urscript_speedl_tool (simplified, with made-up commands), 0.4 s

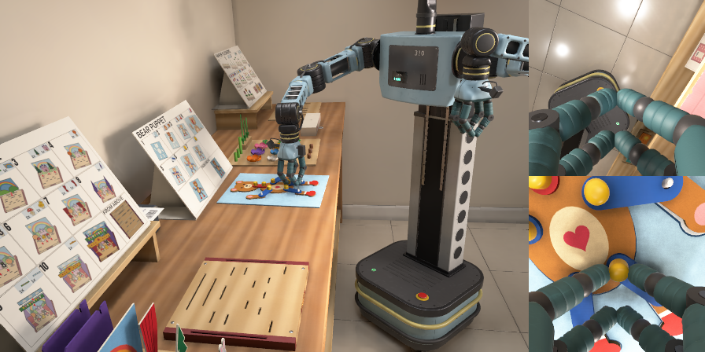R 55 534 1304, 2 100 -2, 62 0 78, 11, tips 19 -12 131, 19 15 131, -19 6 131, -19 -7 130. L 510 339 1093, 0 100 0, -98 0 -20, 0, tips 19 7 130, 19 -7 130, -19 -8 131, -19 5 130. Base. Camera 1343, -3 37 93, 100 7 0

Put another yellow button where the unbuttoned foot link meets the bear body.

right: speedl(in_tool([0.002, 0.003, -0.020, 0.00, 0.00, 0.00]), a=5)
right: rq_move(202)
right: set_thumb([0.000, -0.022, 0.002])
right: set_index([0.000, 0.022, 0.002])
right: set_middle([0.000, 0.029, 0.002])
right: set_ring([0.000, -0.026, 0.002])
left: speedl(in_tool([0.000, 0.000, 0.000, 0.00, 0.00, 0.00]), a=5)
left: rq_move(255)
left: set_thumb([0.000, 0.000, 0.000])
left: set_index([0.000, 0.000, 0.000])
left: set_middle([0.000, 0.000, 0.000])
left: set_ring([0.000, 0.000, 0.000])
set_base([0.000, 0.000, 0.000])
